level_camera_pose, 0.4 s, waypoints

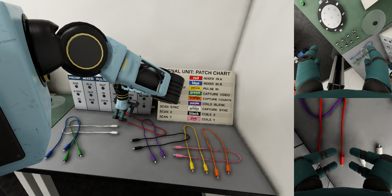R -108 497 658, 3 100 -2, -41 0 -91, 26, tips 19 -21 109, 19 21 109, -19 21 109, -19 -21 109. L -661 158 548, 0 100 0, 69 0 73, 112, tips 19 66 131, 19 -66 131, -19 -66 131, -19 66 131. Base. Camera 520, 1 48 88, 100 -3 0
R473624415503600498459500409026t500500500i500500500m500500500r500500500 L335540387500600500569500573112t500500500i500500500m500500500r500500500 B500500500

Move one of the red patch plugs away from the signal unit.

R473632415503600498459500409025
